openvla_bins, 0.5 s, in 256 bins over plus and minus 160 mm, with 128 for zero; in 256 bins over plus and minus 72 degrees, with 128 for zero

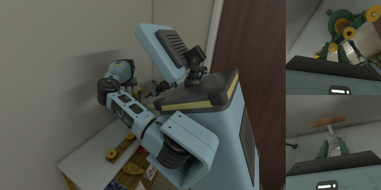R 47 10 1215, -66 43 62, 49 -38 79, 33. L -90 -2 886, 3 90 43, 100 -3 -1, 28. Base. Camera 636, -3 -90 -43

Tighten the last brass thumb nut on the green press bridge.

128 128 128 128 128 128 76 128 128 128 130 221 172 52 128 128 128
